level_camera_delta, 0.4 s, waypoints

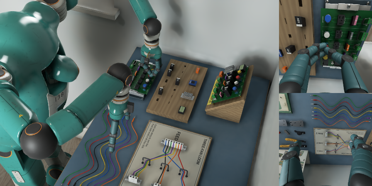R -15 1095 1003, 0 100 0, 24 0 97, 126, tips 0 -75 146, 12 74 147, -12 74 147. L 111 1294 1536, 3 100 -1, -94 4 33, 0, tips 0 3 143, 12 -5 146, -12 -4 146. Base. Camera 1357, 3 68 73, 100 -5 0

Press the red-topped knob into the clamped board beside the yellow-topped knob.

R502500500500500500500 L499517503500500500501t500493497i500508496m500506497 B500500500
